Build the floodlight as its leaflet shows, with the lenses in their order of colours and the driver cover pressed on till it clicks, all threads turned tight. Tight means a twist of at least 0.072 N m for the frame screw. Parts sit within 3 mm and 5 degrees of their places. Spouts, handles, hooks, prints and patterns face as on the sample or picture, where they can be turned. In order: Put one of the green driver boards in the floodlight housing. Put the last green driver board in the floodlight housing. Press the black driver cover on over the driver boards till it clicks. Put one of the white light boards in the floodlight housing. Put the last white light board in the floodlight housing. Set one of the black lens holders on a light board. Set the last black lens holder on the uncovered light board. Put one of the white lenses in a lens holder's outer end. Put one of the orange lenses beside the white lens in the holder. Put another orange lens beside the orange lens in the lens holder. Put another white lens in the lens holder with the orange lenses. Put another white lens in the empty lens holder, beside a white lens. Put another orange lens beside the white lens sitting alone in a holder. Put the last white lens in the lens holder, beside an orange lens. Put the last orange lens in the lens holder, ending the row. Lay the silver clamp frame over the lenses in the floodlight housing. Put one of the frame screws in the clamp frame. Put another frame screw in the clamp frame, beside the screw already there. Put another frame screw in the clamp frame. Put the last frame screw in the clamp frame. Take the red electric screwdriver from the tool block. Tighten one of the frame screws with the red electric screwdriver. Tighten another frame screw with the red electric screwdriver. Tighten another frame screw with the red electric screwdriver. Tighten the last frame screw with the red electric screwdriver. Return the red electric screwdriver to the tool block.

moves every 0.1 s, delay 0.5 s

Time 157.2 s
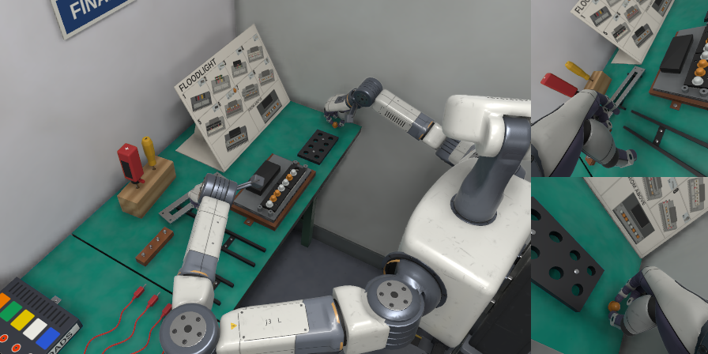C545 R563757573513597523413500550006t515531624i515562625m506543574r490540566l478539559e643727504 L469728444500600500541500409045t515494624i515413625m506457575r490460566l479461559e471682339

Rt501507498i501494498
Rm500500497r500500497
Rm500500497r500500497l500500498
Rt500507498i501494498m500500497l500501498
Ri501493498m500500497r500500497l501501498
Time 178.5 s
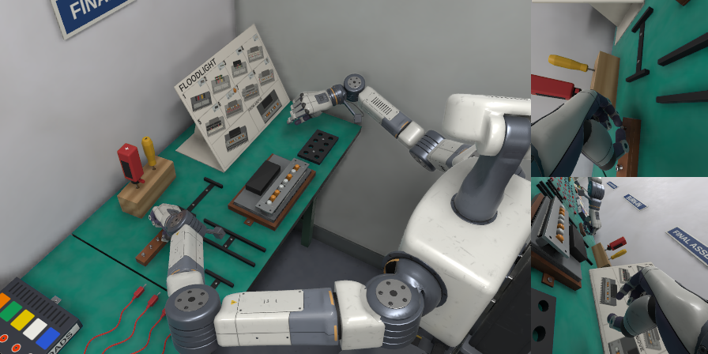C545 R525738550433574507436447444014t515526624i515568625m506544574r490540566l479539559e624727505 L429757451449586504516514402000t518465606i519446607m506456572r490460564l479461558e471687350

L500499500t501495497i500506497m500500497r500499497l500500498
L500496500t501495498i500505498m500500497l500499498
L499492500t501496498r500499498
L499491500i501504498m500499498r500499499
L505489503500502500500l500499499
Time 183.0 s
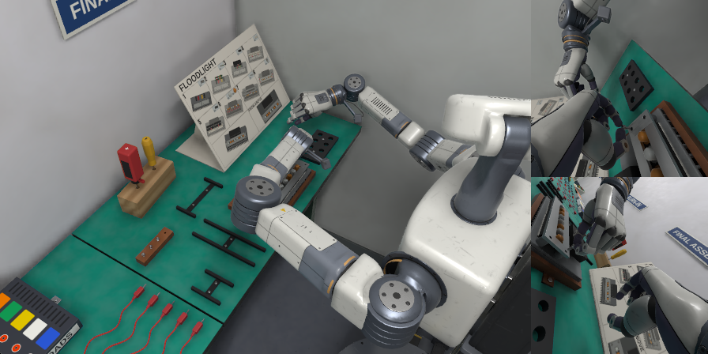C545 R525738550433574507436447444014t515526624i515568625m506544574r490540566l479539559e624727505 L524745518472592527451510413000t518464606i519446608m506455564r490457557l478458552e496680411

L500503499
L500503500
L500502501t501495498i501504497
L500503500
hold
hold
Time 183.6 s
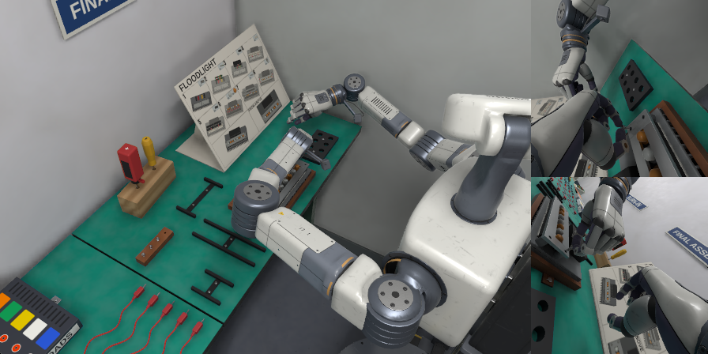C545 R525738550433574507436447444014t515526624i515568625m506544574r490540566l479539559e624728505 L524746518472592527451510413000t518465607i519447608m506455564r490457557l478458552e496684410

hold
L500501500
L500502500t501497499i500503499
L500503500t500499500i500501500
Lt500501500i500499500
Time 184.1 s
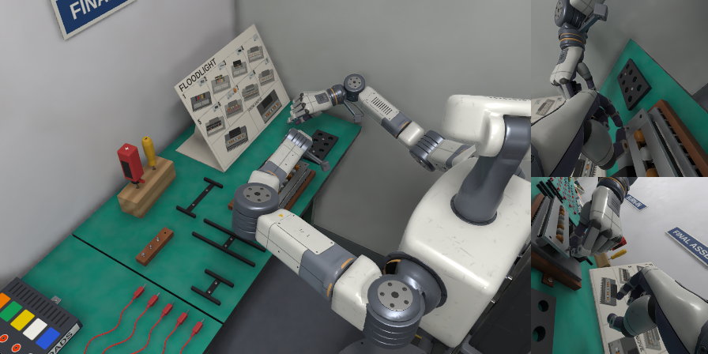C545 R525738550433574507436447444014t515526624i515568625m506544574r490540566l479539559e624728505 L524747518471592527451510413000t518465607i520447607m506455564r490457557l478458552e496685410

Lt500504500i500497500
L500500500t500506501i500495499
Lt500504500i499492500m500501505r500500502l500500501
L500499500t500501499m500501507r501503504l501503503
Lm500501507l501502503
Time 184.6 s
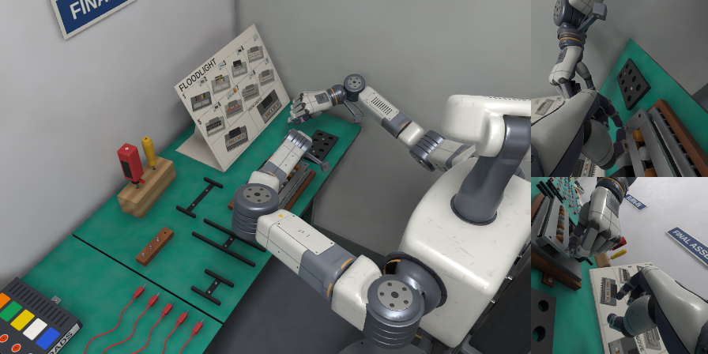C545 R525738550433574507436447444014t515526624i515568625m506544574r490540566l479539559e624728505 L524748518472592527451510414000t518465607i519446608m506455564r490457557l478458552e496685411

Li499499500m500500505r500501503
Lm500500504r500500502l500500502
L500496500r500500502
L500488500r500500502l500500502
L494485496500499500500r500500502
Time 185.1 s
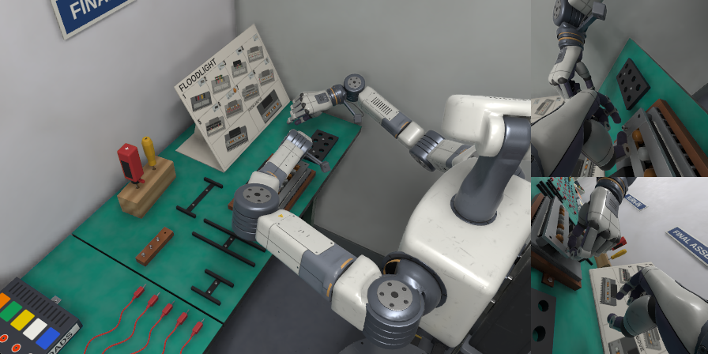C545 R525738550433574507436447444014t515526624i515568625m506544574r490540566l479539559e624728505 L524748518472592527451510414007t518469607i519438608m506457569r490459560l478460554e496685410

L485489489500497501500r500500502l500500502
L472495480500494501500r500500502
L463498473501493501500
L457500469501492501500l501500501e474496467
L455501467501491502500e475496465
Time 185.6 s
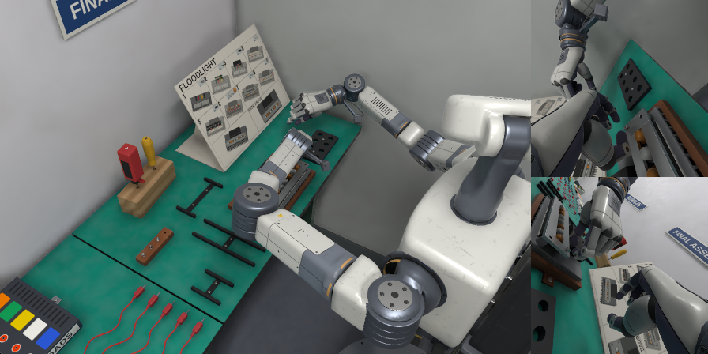C545 R525738551433574507436447444014t515526624i515568625m506544574r490540566l479539559e624728505 L524746518471592527451510413007t518469606i518438608m506457574r490460563l478461557e496684410

L455501467501491502500e477497464
L455502467500491501500
L455501468500491501500
L455501468500490502500
L455503467501490502500
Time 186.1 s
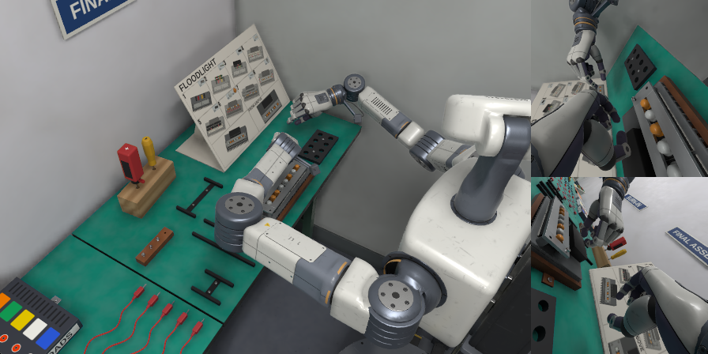C545 R525738551433574507436447444014t515526624i515568625m506544574r490540566l479539559e624727505 L510743508468591525459510409007t518469606i518438608m506457574r490460566l478461559e486682399

L455503467501491502500e488500465
L456503467501492502500e490498467
L455502468500491502500
L456504468500491501500
L455504468501491501500
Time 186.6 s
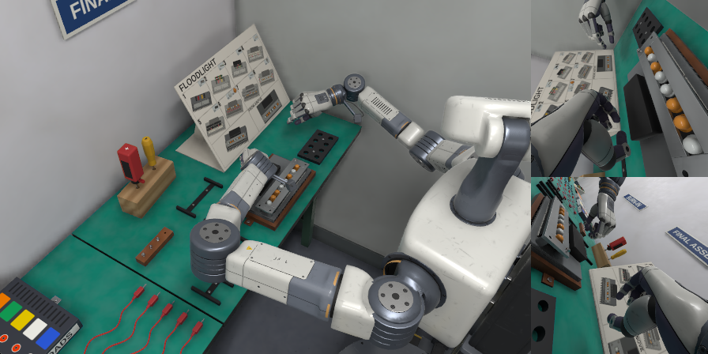C545 R525738550433574507436447444014t515526624i515568625m506544574r490540566l479539559e624728505 L487743491461590520474510404007t518469606i518438608m506457574r490460566l479461559e477682381

L455504467501491502500
L455503467501491502500e497499473
L456504468500491502500
L455505469501491502500
L456506469501491502500
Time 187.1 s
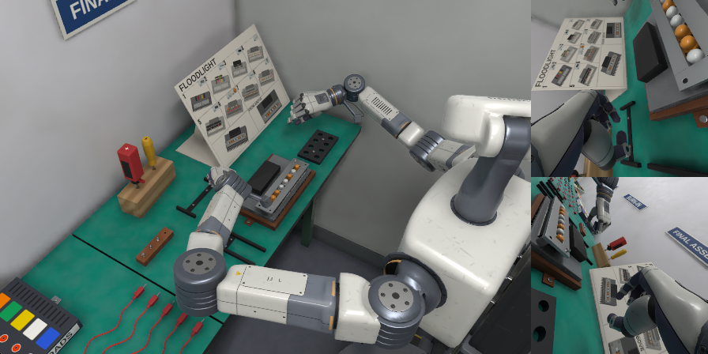C545 R525738550433574507436447444014t515526624i515568625m506544574r490540566l479539559e624728505 L463745473456589515490511401007t518469606i518438608m506457574r490460566l479461559e471683361

L456507468501491502500
L461508471500492501500
L469509477500493501500
L480507486500495501500e501502494
Le500499499
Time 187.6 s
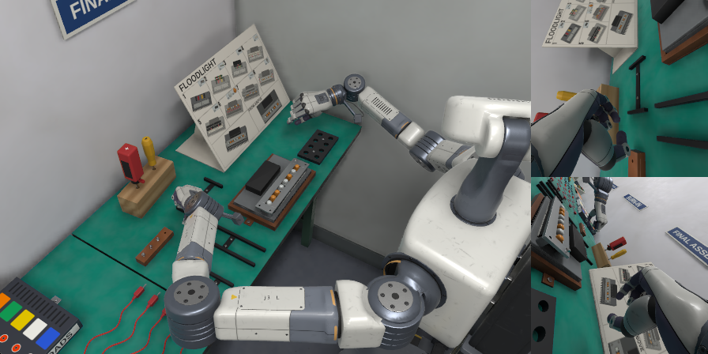C545 R525738551433574507436447444014t515526624i515568625m506544574r490540566l479539559e624728505 L442747458452587509503513401007t518469606i518438608m506457574r490460566l479461559e471683350

L498501499
hold
hold
L501506501
L501512501
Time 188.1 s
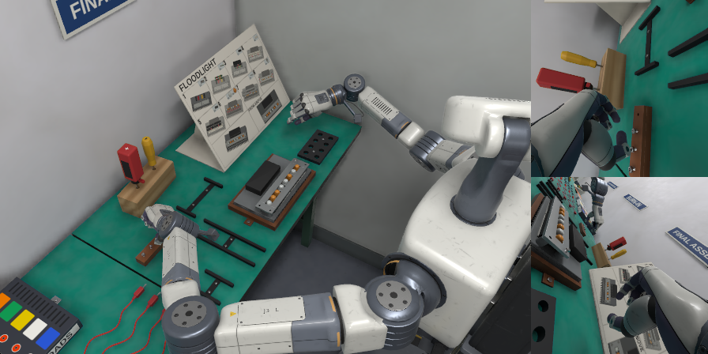C545 R525738550433574507436447444014t515526624i515568625m506544574r490540566l479539559e624728505 L425751445449586504516514402007t518469606i518438608m506457574r490460566l479461559e471686343

L501515501
L500513500
L500508500
hold
hold
